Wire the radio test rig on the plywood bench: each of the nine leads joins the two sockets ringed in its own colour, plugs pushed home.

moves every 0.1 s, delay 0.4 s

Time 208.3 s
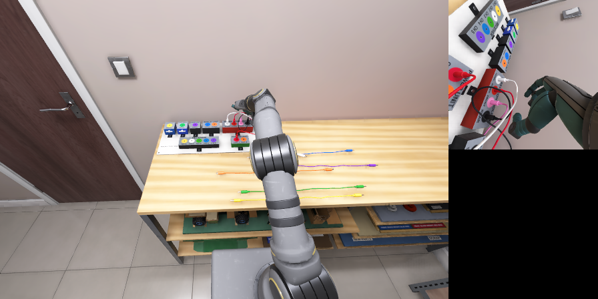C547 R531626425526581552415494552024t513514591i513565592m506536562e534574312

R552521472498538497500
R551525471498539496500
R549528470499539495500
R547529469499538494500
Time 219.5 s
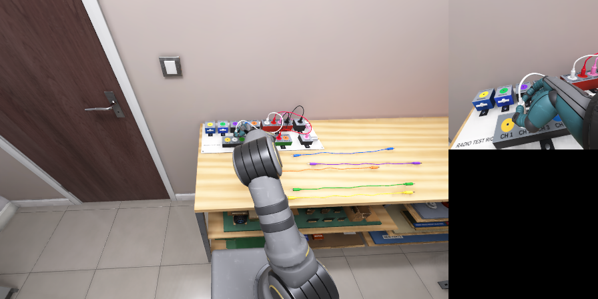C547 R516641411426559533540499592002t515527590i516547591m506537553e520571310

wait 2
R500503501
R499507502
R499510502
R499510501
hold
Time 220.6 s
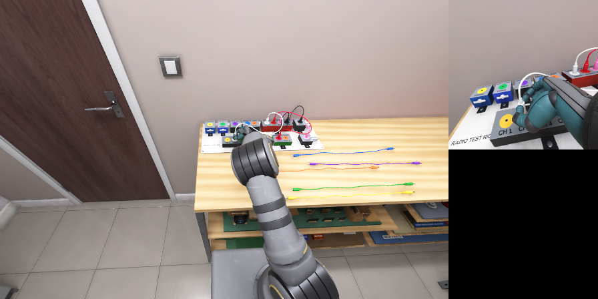C547 R515645412426558533540499592002t515527590i516547591m506537553e520574312

Rt500510496i502490495
R500501500t501517491i504484489
R500503500t502523485i505479483
R500505500
R501508500t503524485i506478482
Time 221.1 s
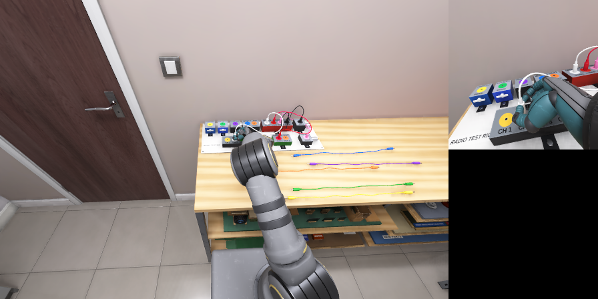C547 R515645412426558533540499592002t515527590i516547591m506537553e520574313

R501509500
R501509500t502523484
R500510500
R500510500
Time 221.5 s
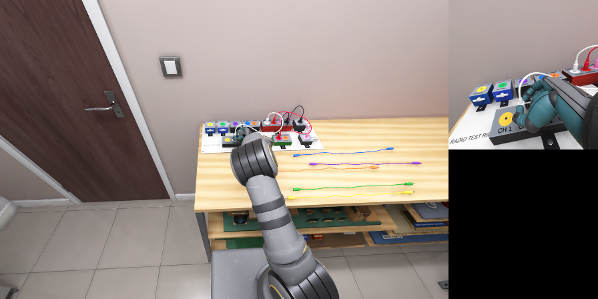C547 R512649407426558533540499592002t515528590i516547592m506537553e516577308

R501507500
hold
hold
hold
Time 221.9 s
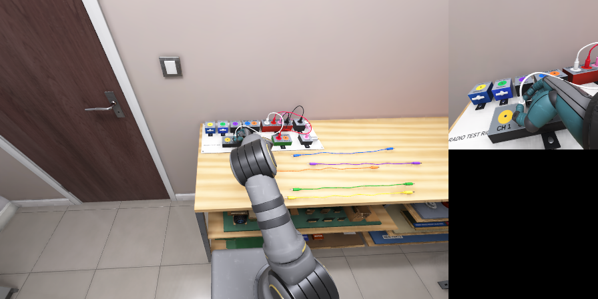C547 R511651407426558533540498592000t516529590i515546592m506537553e516578309

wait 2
R503500500t500512494i503487492
R505494498t500499500i500499500
R510484495i500501500
R515475488t500499500i500502500
R517471471t500499499i500502499e504471478
R517472454t499495500i499507499m500499503
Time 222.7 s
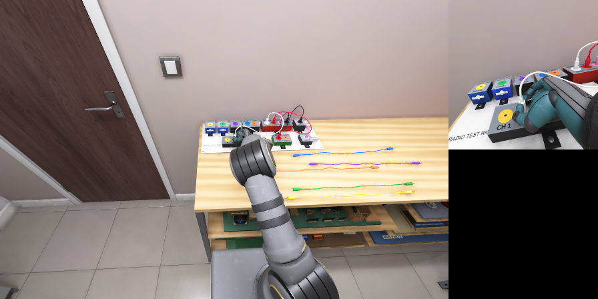C547 R511651407426558533540498592000t516529590i515547592m506537553e516579309

R522473443498497494500t498490501i498511499m500500505
R529472440495494487500t498486502i498515500m500499506
R538474451492491478500t498490501m500500505
R546479462490488472500t499495500m500500504
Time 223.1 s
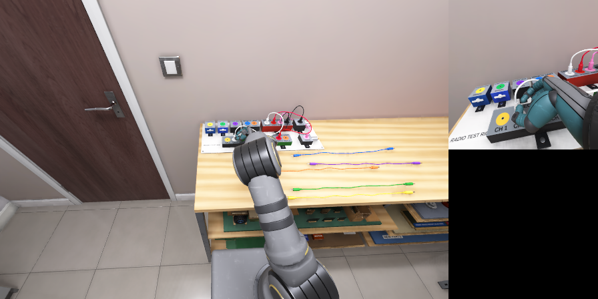C547 R518642409426558534540499591003t516527590i515548592m506537553e521571310

R555490470490485469500
R563502470491482469500
R568516464494479477500e514503510
R567527459496476487500
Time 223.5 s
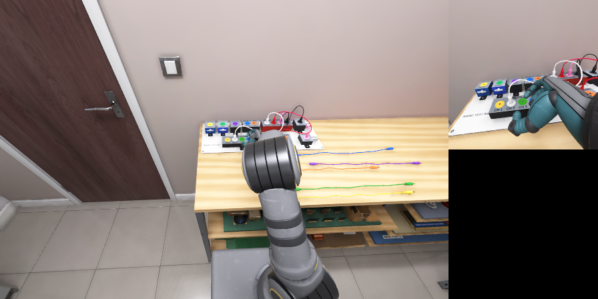C547 R526634392431567528536498593022t514514591i513563592m506536559e524558298

R554536460497478498500
R537542466498482505500
R518540477499488506500
R506535487499494505500
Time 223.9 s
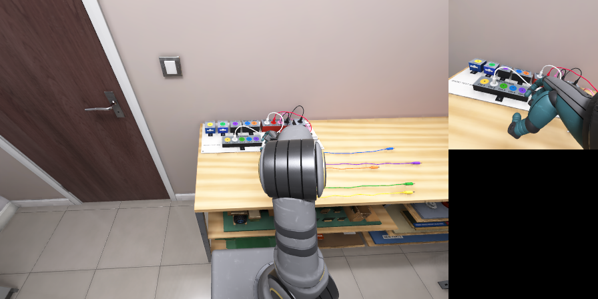C547 R541636377452587511518497598025t514513591i513565592m506537562e527556288

R500523494m500500501
R499513498
hold
R500501500500500500500
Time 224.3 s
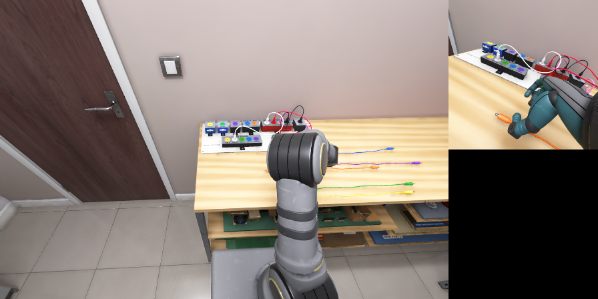C547 R555648365452587499498500600025t514513591i513565592m506537562e533562299

hold
hold
R496506501t500502500i501497500
R492512501t500504500i501495500
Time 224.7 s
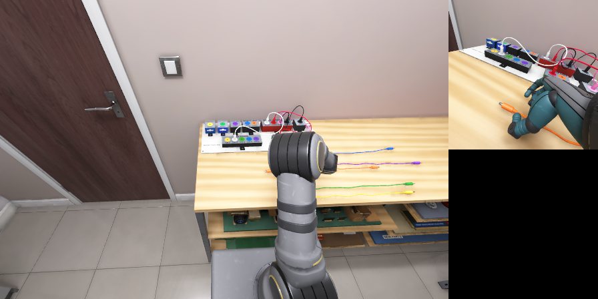C547 R558651368450586498496500600025t514513591i513565592m506537563e537563307

R489518500t500504500
R488519500t500504500i500495500
R490516499i500495500
R492512500i500495500
R494509500t501503500i501495500
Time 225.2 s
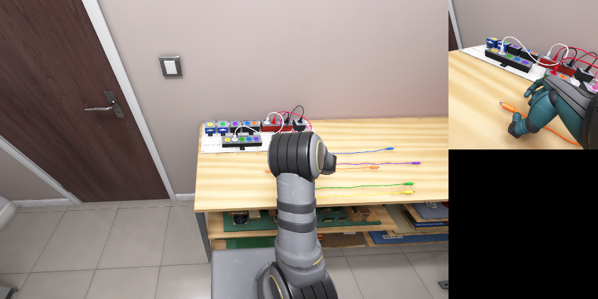C547 R554655364450586498495500600022t514515591i514563592m506537563e534566303

R496506500t501503500i501495500
R498505500t501504500i501495500
R498503500t500504500i500495500
R499502500t500504500i500495500
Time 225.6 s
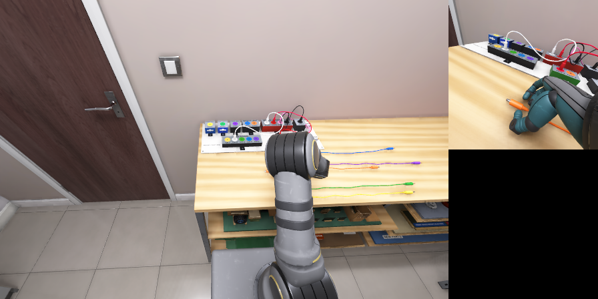C547 R554658368450586498495500600015t514519591i514556592m506537563e536565309

Rt500504500i500495500
Rt500504500i501495500
Rt500504500i501495500
Rt500501499i501498498
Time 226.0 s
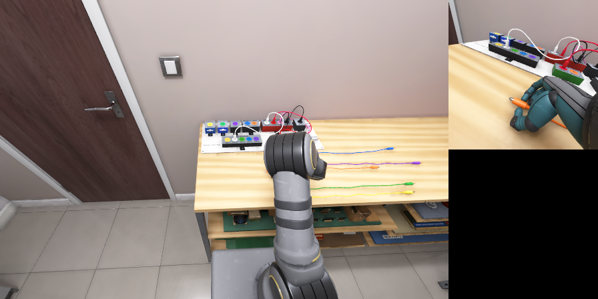C547 R553660368450586498496500600007t515523591i515550592m506537563e536566310

Rt500503497i501496496m500500498
Rt500506496i501493495m500500497
Rt500504498i500496497
R501498500t500501500i500498499m500500497
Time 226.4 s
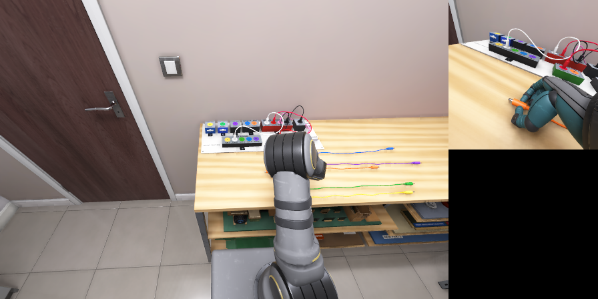C547 R549662363450586498495500600003t515526591i516546593m506537563e533568305

R501491500500500499500m500500497e496496496
R501482501e495491490
R503471504500500495500m500500497e493485483
R506462508501500491500e492481477
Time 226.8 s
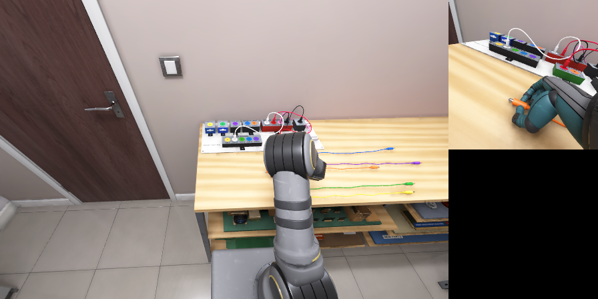C547 R552660368450586498495500600002t515527590i516546591m506537560e536566310

R512455517502499483500
R517450525502498475500
R520448535502497469500
R521448543503496466500t500503499i501496499
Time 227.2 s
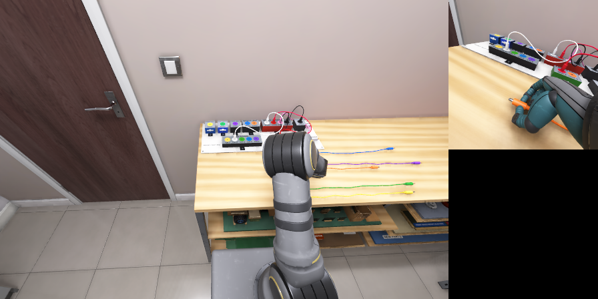C547 R553656369451587498496500600003t515526590i516546591m506537557e535564308

R520452551505495465500
R519458555507493465500t501504498i501495498e479515512
R516467553509493465500t501505498m500501499e480518515
R515476547510493465500t501506498i501494497m500501498
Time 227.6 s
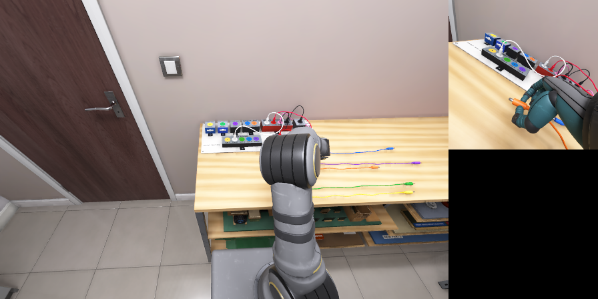C547 R554645370471596498493500600003t515526590i516546591m506537555e528560295

R514485538510494465500
R514492531510495465500t500507497i501493496
R514498526510495465500t501508497i501492496m500500499
R514502523510496465500
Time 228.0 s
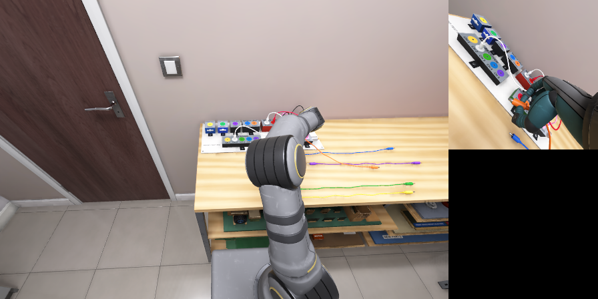C547 R562630388513599505485497599003t515526590i516546592m506537555e521565298

R514506522510496465500
R516511520509497466500
R517518518508498467500e535494510
R516523518508498470500
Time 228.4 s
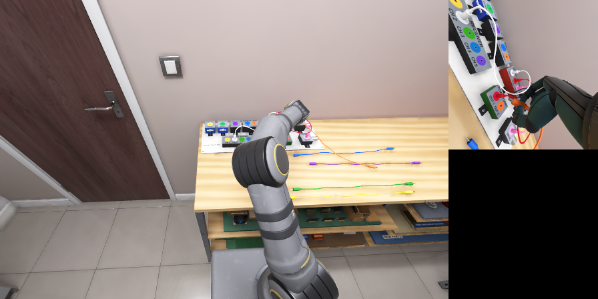C547 R570625402543589515479494598002t515526590i516545592m506538553e520565304

R512528517507498477500t501507497i500494496
R508532516506498484500t501504498i499496498
R505535512i499497498
R504532508m500500501
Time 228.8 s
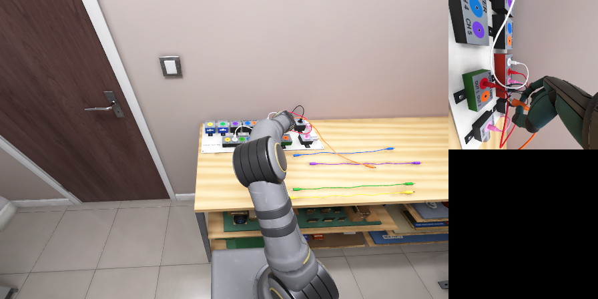C547 R576627409571566525473493596002t515526591i517545592m506538553e522566307

R503522504
Rt500505499i501495498
R501505501
hold
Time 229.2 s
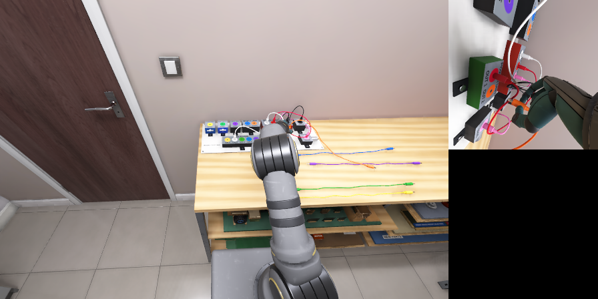C547 R580637414583548529470494595003t515526591i516545592m506538553e530570313

hold
hold
hold
hold
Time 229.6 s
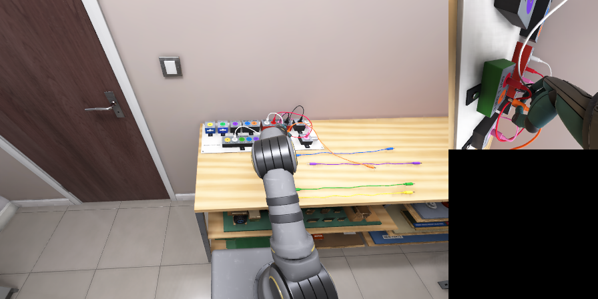C547 R580642415583547530470493595003t515526591i516545592m506538554e531574316

hold
R500504500500500497500
R499507499501500495500
R498510499
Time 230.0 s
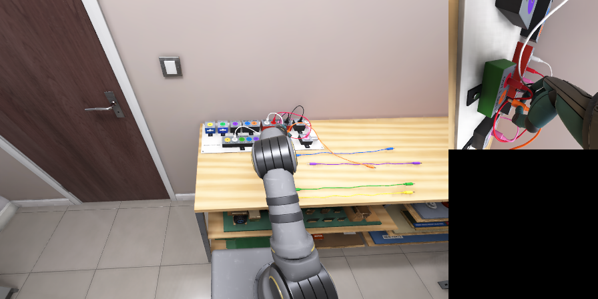C547 R580642415583547530469493595003t515526591i516545593m506538554e531574316

R499510500
R499508500
hold
Ri501494497m500500501
Rt501506497i501494496
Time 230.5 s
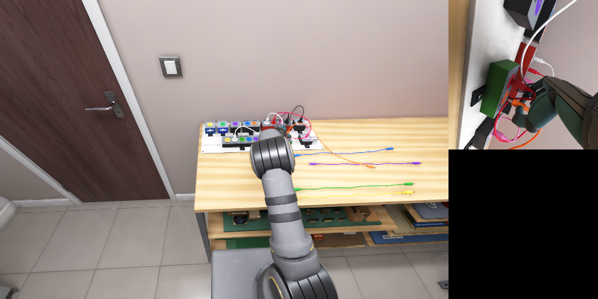C547 R580644415585543530469494595003t515526591i516545593m506538554e530576317

Rt501507497i501493496m500500499
Rt501508496i501492495
Rt501509496
Rt501510496i501491495
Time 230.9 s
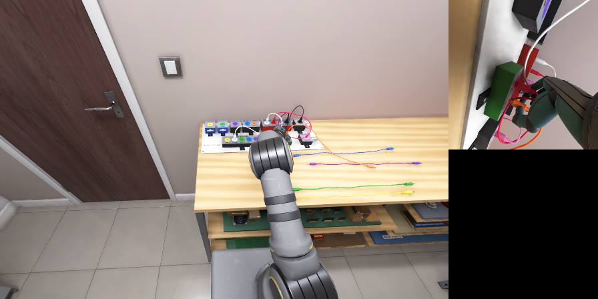C547 R577648410585543531469494595002t514526591i516545593m506538554e527579312

R500499500
R500492500i501491494
R500483500
R500474501
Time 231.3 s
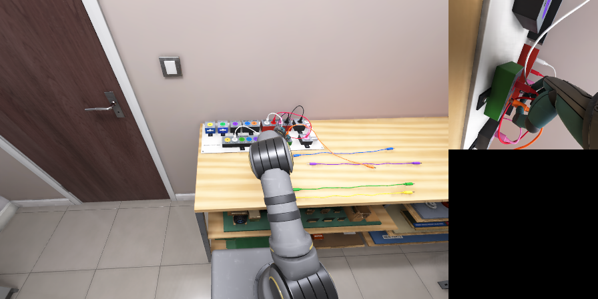C547 R577648410585543531469494595002t514527591i516545592m506538553e527579312

R500468502t502507497i501492496
R500465504t502505498i501494497
R500465506m500500501
R500468507t501505498
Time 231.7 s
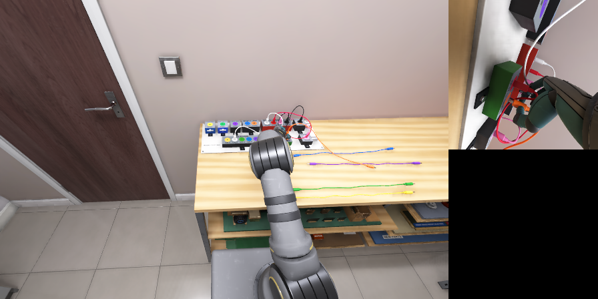C547 R580644415585543530469494595002t513527591i517545593m506538553e529575317

R500473506
R500481504
hold
hold
